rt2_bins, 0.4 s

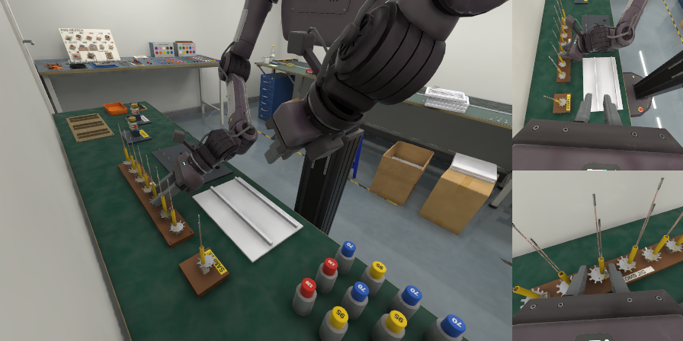R 544 -88 41, 79 -25 -57, -31 -95 0, 38. L 414 185 245, -9 -61 -79, -99 15 0, 20. Base. Camera 674 409 430, -57 -61 -54, -75 65 6

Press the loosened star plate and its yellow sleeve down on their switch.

0 127 123 136 136 157 172 209 128 128 128 128 128 128 208 128 128 128
